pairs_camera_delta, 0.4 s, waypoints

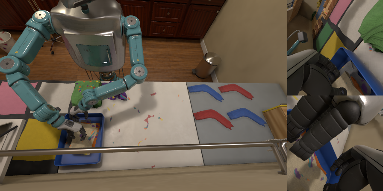R -378 240 735, -6 83 55, 100 4 5, 31, tips 15 24 124, 21 70 125, 4 70 125. L -381 140 789, -3 68 73, 99 -9 13, 30, tips 15 -24 124, 21 -70 125, 4 -70 125. Base. Camera 905, 9 -45 -89

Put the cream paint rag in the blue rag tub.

R: position x=+26 y=+41 z=+46 rotation rx=+0.0 ry=-4.5 rz=+1.5 grip=+1 thumb thumb_x=+0 thumb_y=+0 thumb_z=+0 index index_x=+0 index_y=+0 index_z=+0 middle middle_x=+0 middle_y=+0 middle_z=+0 | L: position x=+30 y=+43 z=+44 rotation rx=+0.1 ry=-5.5 rz=+7.7 grip=+1 thumb thumb_x=+0 thumb_y=+0 thumb_z=+0 index index_x=+0 index_y=-1 index_z=+0 middle middle_x=+0 middle_y=+0 middle_z=+0 | base forward=+0 left=+0 turn_left=+0.0
